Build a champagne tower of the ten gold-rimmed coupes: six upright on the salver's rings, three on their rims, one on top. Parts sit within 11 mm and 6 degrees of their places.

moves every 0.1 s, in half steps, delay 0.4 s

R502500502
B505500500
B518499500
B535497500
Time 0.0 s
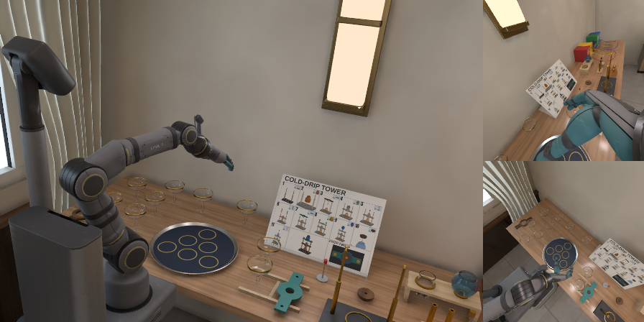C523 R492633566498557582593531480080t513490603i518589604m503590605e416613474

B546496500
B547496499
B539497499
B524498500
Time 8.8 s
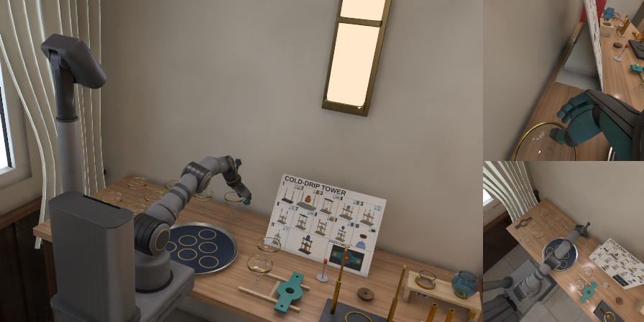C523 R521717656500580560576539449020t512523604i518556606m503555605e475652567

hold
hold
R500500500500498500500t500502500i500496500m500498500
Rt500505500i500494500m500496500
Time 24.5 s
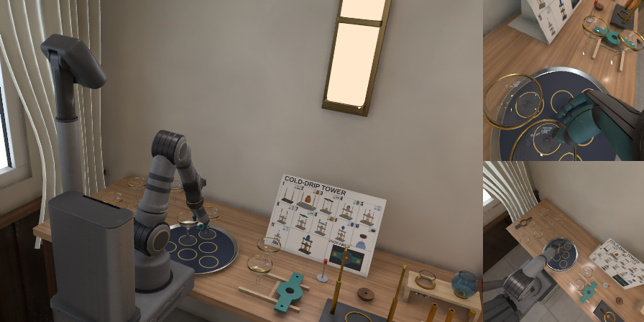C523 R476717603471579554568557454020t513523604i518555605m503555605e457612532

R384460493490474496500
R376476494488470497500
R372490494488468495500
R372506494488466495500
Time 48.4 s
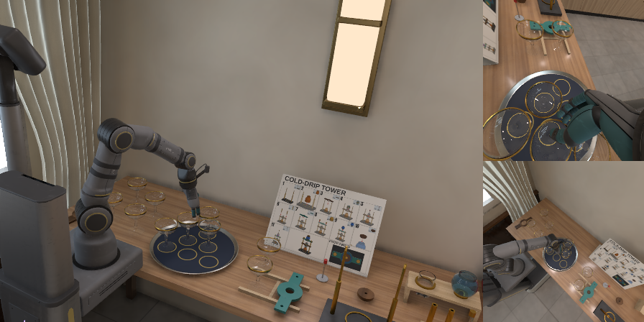C523 R472701603505583555523553418020t513523604i517556606m503555605e416611546

R412524596488464501500e521530561
R412524594490466500500
R416518588490472498500
R425512578492478498500
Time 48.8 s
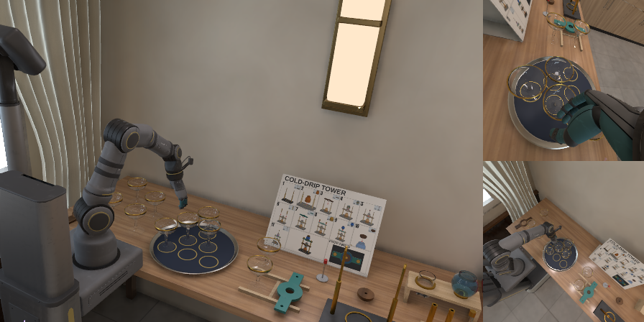C523 R456704620492588547541546421020t513523604i517556606m503555605e418613553

R443506559496484498500
R462502540498490500500
R481500521
hold
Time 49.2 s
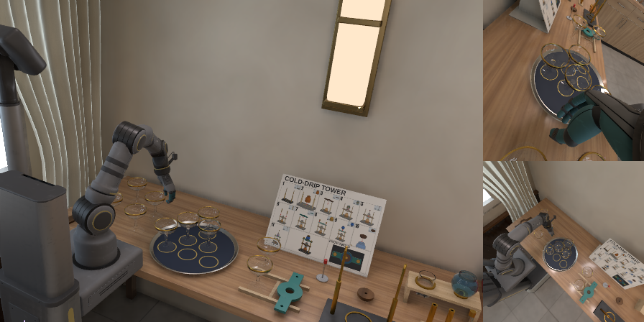C523 R440708636484591539556540428020t513523604i517556606m503555605e421619564

hold
hold
hold
hold
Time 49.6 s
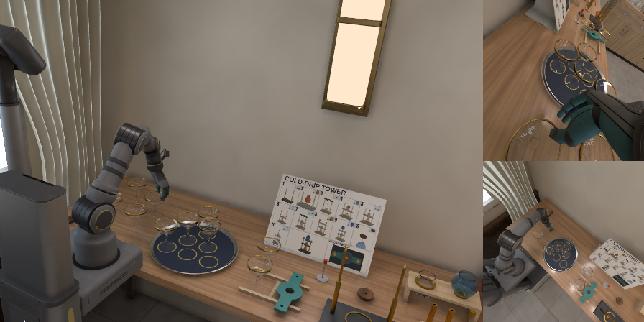C523 R434709642482592536561539431020t513523604i517556606m503555605e420623571

R504510498
R506524498
R502544502
R498554506500498500500
R494550508
R494536506
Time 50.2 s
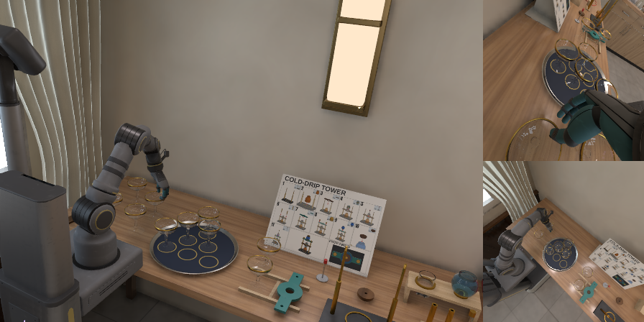C523 R434710642482591536561539431020t513523604i517556606m503555605e421623571

R498520502
hold
hold
hold
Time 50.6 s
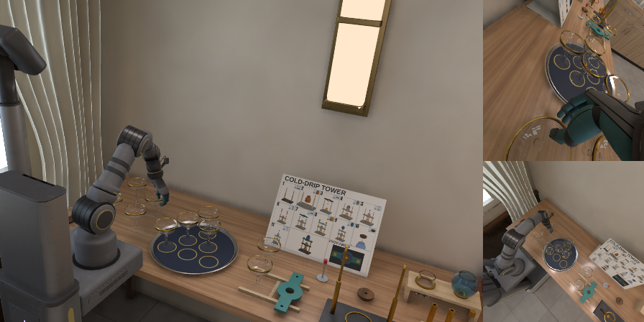C523 R433718643482591536561539431020t513523604i517556606m503555605e422626574

Rt500503500i500496500m500497500
Rt500505500i500494500m500495500
R500498500502500502500i500494500
Rt500504500i500494500m500495500
Rt500504500i500494500m500495500
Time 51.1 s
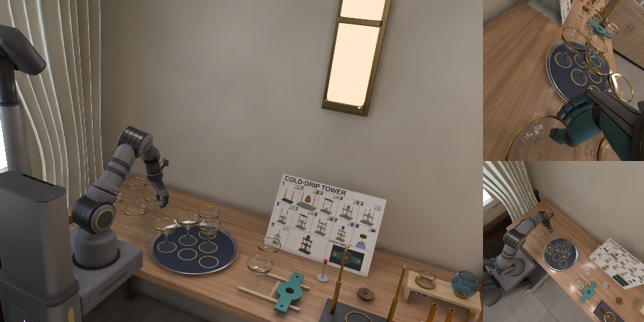C523 R433720643482592536561539431020t513523604i517556606m503555605e422627575

Rt500504500i500493500m500495500
R502500500502500502500t500504500i500494499m500495500
Rt500504500i500498499m500495500
Rt500504500m500496500
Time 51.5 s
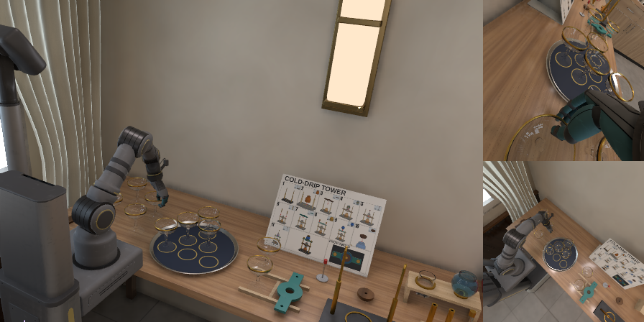C523 R433720644481591537561540432008t513528604i517549606m503550605e422627575

R502496500502500502500t500503499i500496499m501500499e510500494
R502488498510498508500t501507497i500493498m501499498
R506476496519498513500t501507497
R511452485517500513500m500498499
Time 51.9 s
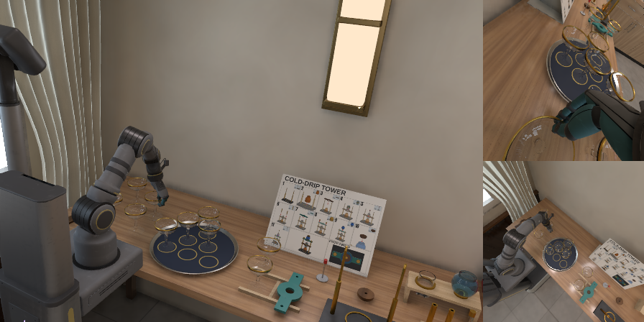C523 R433720644481591538561541432001t513531605i517545606m503544606e422627575

R521428475510504510500t501508497i499494498m500497499
R534410460504506504500t501509497
R546402448500510502500t502510497i499493498
R553402437500512502500t502512496
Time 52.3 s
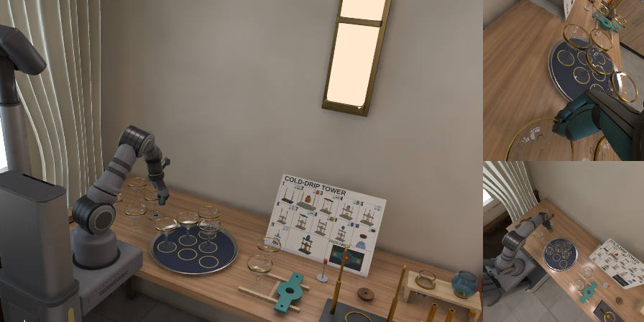C523 R433717643476587543559549436000t513531604i518543605m504545605e424625572

R557404431500512502500i499492497
R563414427502512502500
R568426421500512502500
R576446416500514502500
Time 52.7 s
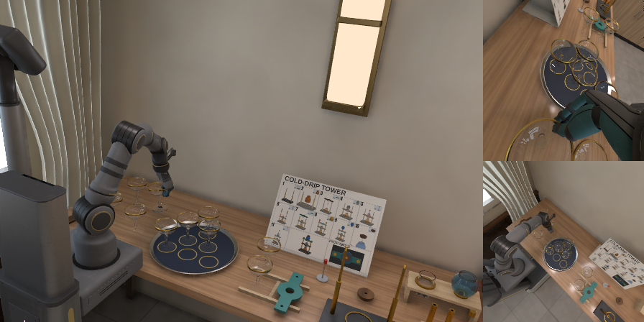C523 R439702636476585547555552434000t512531604i518543606m504544605e421618561

R582464410500516502500
R582484404502516502500
R577496398502516502500
R567504391502516500500
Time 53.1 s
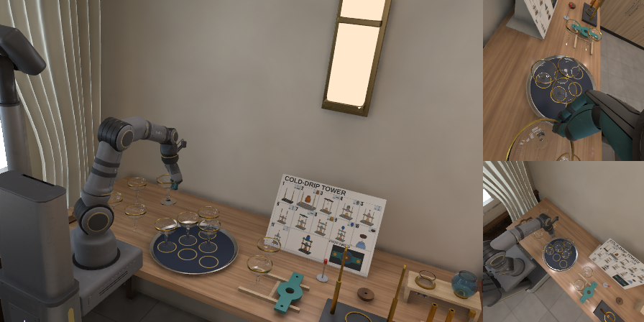C523 R451688623479584549549553431000t512532604i518542606m504544605e415612550

R555506383500514500500
R538508378500514500500
R526510375500514502500
R518522379502514502500
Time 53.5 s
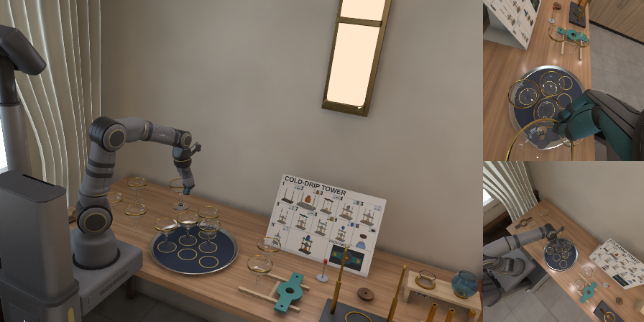C523 R465685607483584552542554427000t512532604i518542606m504544605e410610544

R513536391502514502500
R508564422500512500500
R502586452500510500500
R499598480500508500500t503511496
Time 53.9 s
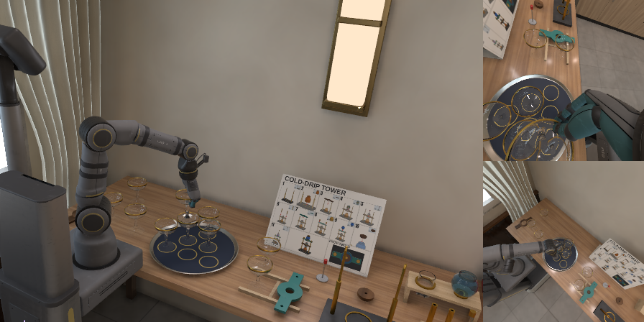C523 R472686585487583554535555424000t512532604i518542606m504544605e404608540

R498596492500508500500
R498576498500506500500
R498552500500504500500
R500528500
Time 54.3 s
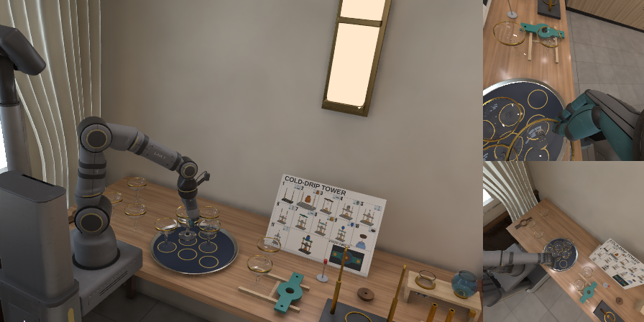C523 R473698572490583556530556422000t512532604i518542606m504544605e403608538

hold
hold
R500498502
hold
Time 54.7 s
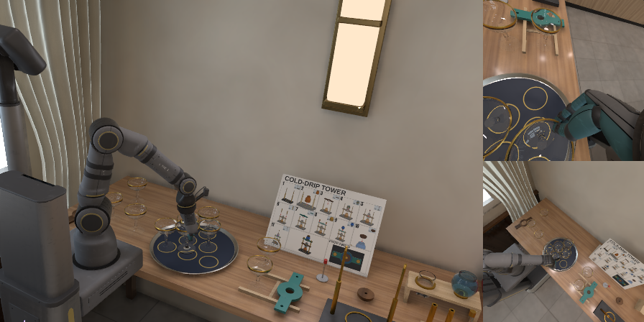C523 R473711572492583556527556422000t513531604i518542606m504544605e410609539

R500500502t504512496m500498500
R502506506504500502500
R503514512506500504500
R505524516508500506500
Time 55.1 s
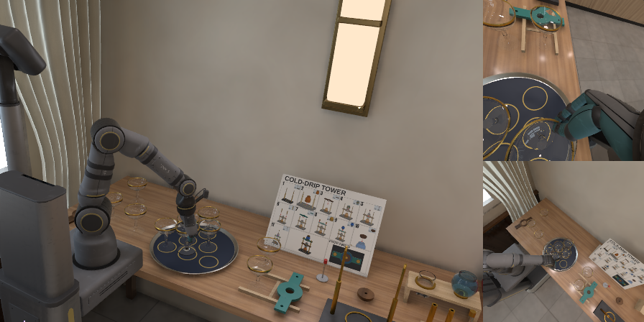C523 R473712572492583556527556421000t513531604i518542606m504544605e411609540

R503530514506500506500
R502528510
R502520506
hold
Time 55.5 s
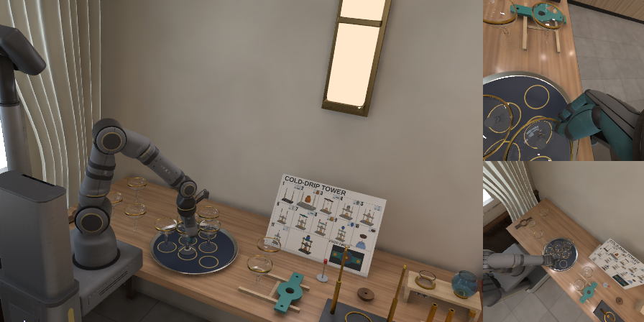C523 R473713573491581558526558423000t513531604i518542606m504544605e412610540

hold
R500500500
hold
hold
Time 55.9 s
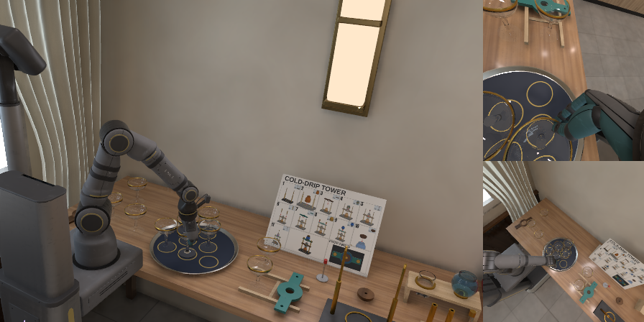C523 R473718575490580559525560424000t513532604i518543606m504544605e417611541

Rt501506498i500496498m500499499
R500500500500502500500t499500500i500499500m500500501
Rt500499500i500501500m500501500
Rt500499500i500501500m500502500
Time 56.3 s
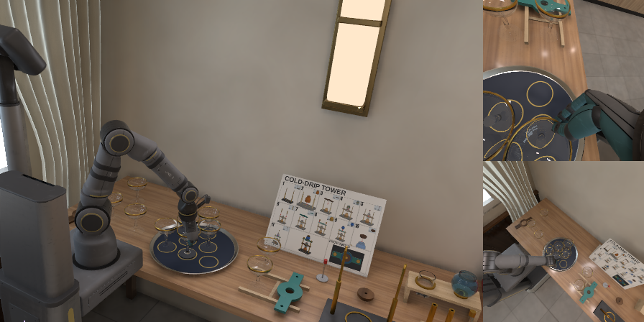C523 R473718575490580559525560424000t513532604i518543606m504544605e418611541

R500500502500502500500t501498499i500502500m500503499
Rt501498500i500503500m500503500
R500500502500502500500t500492500i499510499m500509500
R502498500i500514499m500509500
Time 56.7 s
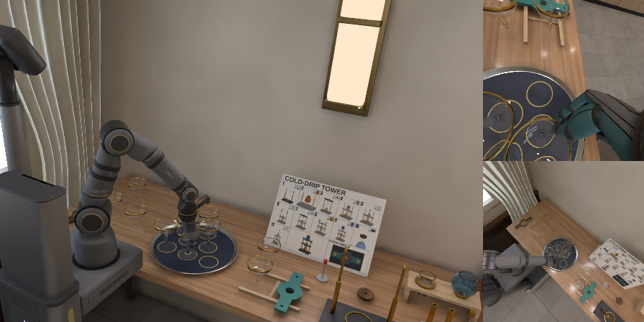C523 R473718574490580559525560424002t513529605i518544606m504545606e418611541

R502488498t499496500i500512499
R504474494i500505500
R508452490500502500500i500499500
R515438481500504500500
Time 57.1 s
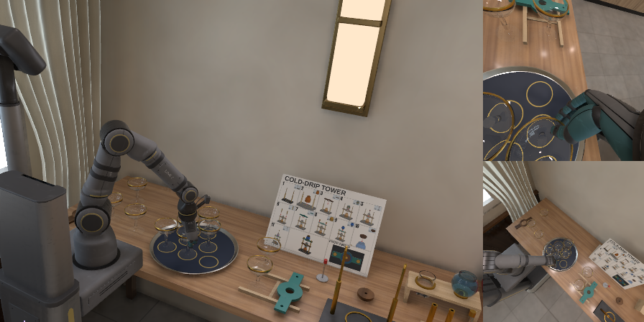C523 R473718575491580560524560423012t513525605i518550605m504551605e418611541

R542442464496512498500
R570458447494520496500
R593476436490530494500e544510490
R603488431488536495500
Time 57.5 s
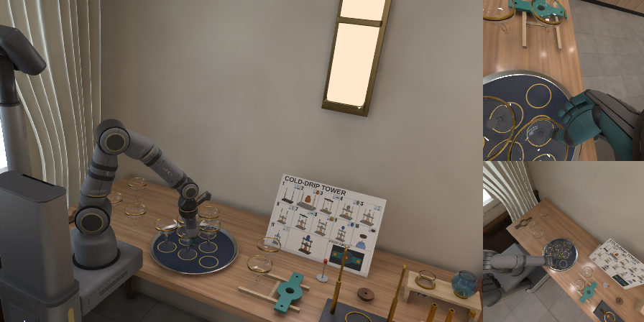C523 R474713573492580560523560423021t512523605i518557605m504556605e415610540

R607498427486540495500
R607504427486540495500
R607508429486542495500
R607508429484542495500
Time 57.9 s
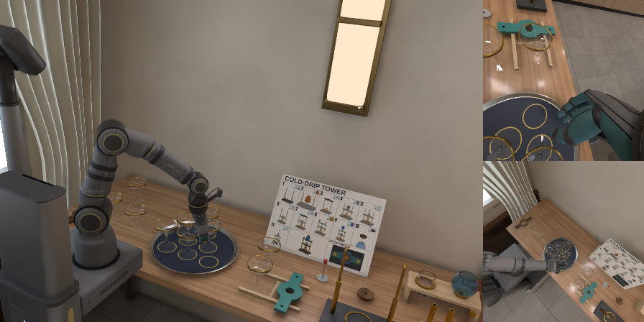C523 R486706564501582557514556419020t512523605i518556605m504556605e415610539

R607508429484540495500
R605510429484538497500
R597510433488532497500
R587508442490526498500
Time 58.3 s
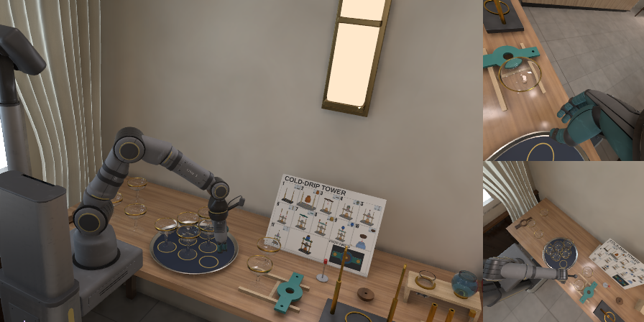C523 R505707551516586548495549413020t512523605i518556605m504556605e428615538

R564506457492518498500
R543504472
R521502487498506498500
hold
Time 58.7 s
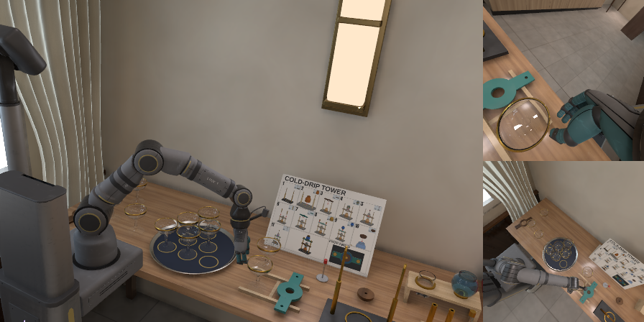C523 R524708538526590536476542412020t512523605i518556605m504556605e442624538

hold
hold
R498510500
R498522498498498500500e506506494
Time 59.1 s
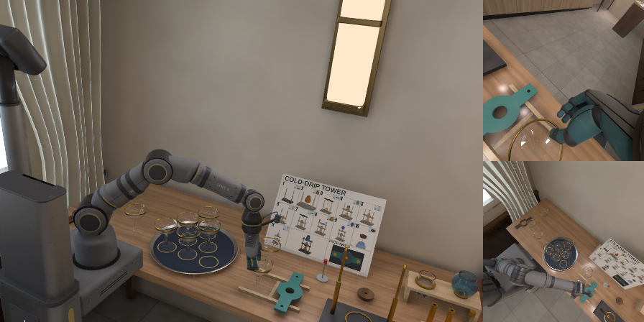C523 R531709533529591531470539413020t512523605i518556605m504556605e449631538

R500542502
R502554508
R502550510
R502536510
R502518506
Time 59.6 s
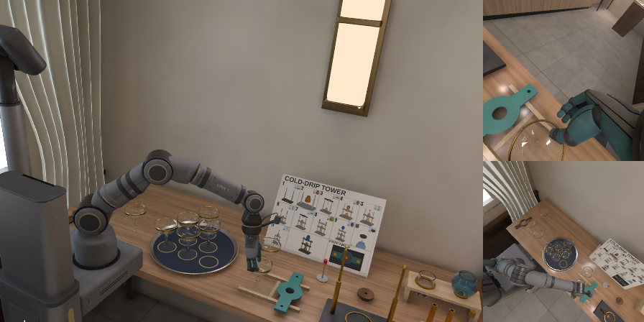C523 R531711533529590531470539413020t512523605i518556605m504556605e449631538

hold
hold
hold
Rt500503500i500499500m500497500
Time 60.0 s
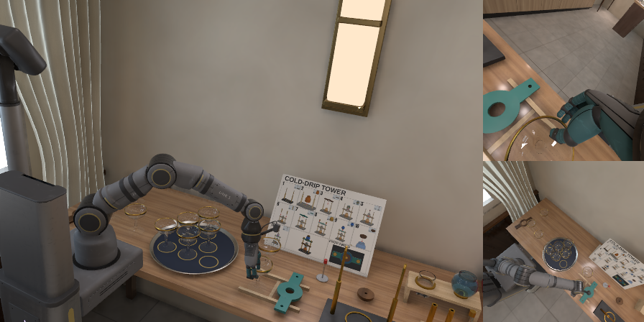C523 R531719534529591531471539413020t512523605i518556605m504556605e452634539

R498498500502500500500t500505500i500496500m500495500
Rt500505500m500495500
Rt500505500i500496500m500495500
Rt500505500i500496500m500495500
R500500500502498498500t500505500i500496500m500495500
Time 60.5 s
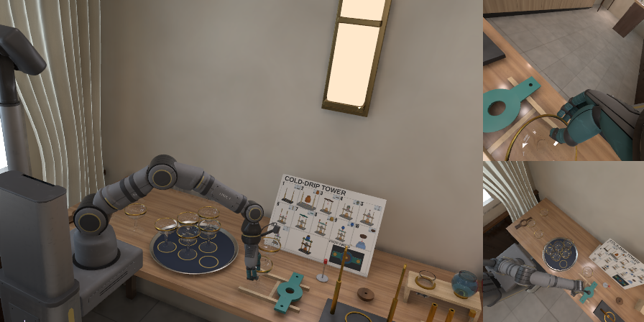C523 R532720535529591531471539413018t512524605i518556605m504555605e452635539

Rt500505500i500496500m500495500
Rt500505500i500496500m500495500
R500500502502500500500t500505500i500496501m500499500
R500498502504500500500t500500499i500496500m500500499
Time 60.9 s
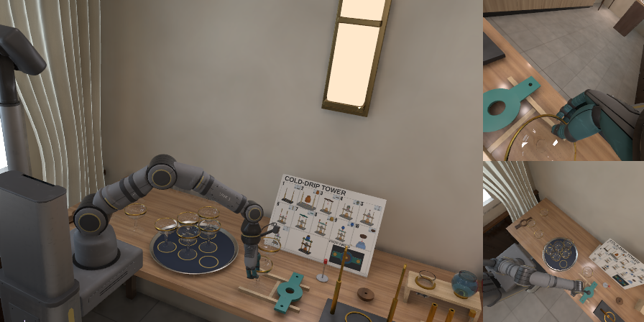C523 R531720535529590532471540413007t513530605i518551605m504548605e452635538

R500490500512498495500t500502499i500495500m500498499
R496478498520496491500t501507497i500497498m500495498
R484462509520496491500t501512496i499496497
R465454522514496495500
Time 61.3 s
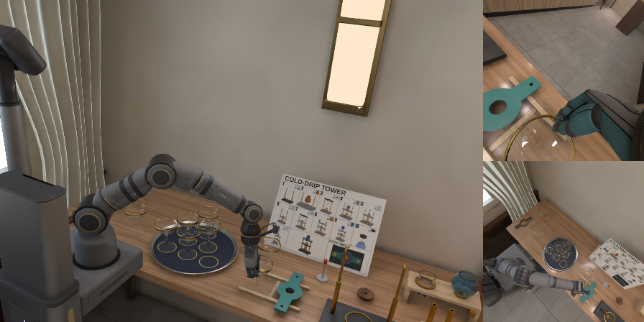C523 R531720535529590533472541413000t513533605i518546606m503546606e452634538

R438458543506496500500t501511497
R415468558504494500500t501511497i500493498m501496498
R401474567504492500500t501511496i500492497m501495498
R395476569506490500500t501512496
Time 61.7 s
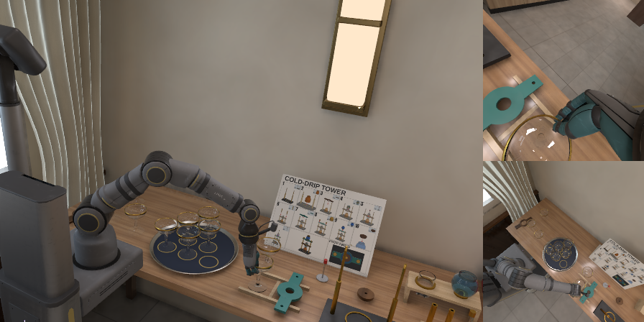C523 R530716535532585542475551417000t513534604i518546605m503545606e449631535

R395480569506490502500
R397490569504492502500
R405506564504492502500
R415518558
